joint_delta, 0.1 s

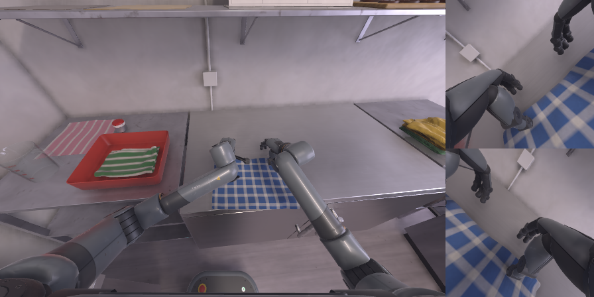R joints 8 27 -17 111 15 -60 18, 606 -210 27, 23 4 -97, 95 19 24, 67, tips 17 5 123, 27 88 125, 6 89 125, -16 89 121. L joints 34 18 -53 95 -5 -69 59, 610 -33 27, 24 -2 -97, -96 15 -24, 66, tips 16 -5 124, 27 -88 125, 6 -88 124, -16 -89 121. Torso joints 672. Base. Head 0 46. Camera 129 1 558, 70 0 -72, 0 -100 0

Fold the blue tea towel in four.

R476502501522494502501502t501499500i500499500m500499500r500499500 L483503492519484492507502t501501500i500501500m500501500r500501500 B511500500 E501500
